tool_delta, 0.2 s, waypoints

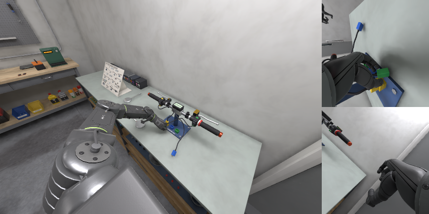R 386 532 15, 30 77 56, 37 -64 67, 31, tips 12 9 91, 13 69 91, 5 36 62, -8 34 55, -18 32 50. L 21 655 549, 43 73 53, -61 -20 77, 28, tips 13 -19 104, 20 -60 105, 6 -59 105, -8 -34 55, -18 -33 50. Base. Head 43 40. Camera 692, 0 64 77, 100 0 0

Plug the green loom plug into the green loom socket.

R500500500500500500499t500500500i500500500m500500500l500500500 L500500500500500500494t500496500i500504500m500503500l500500499 B500500500
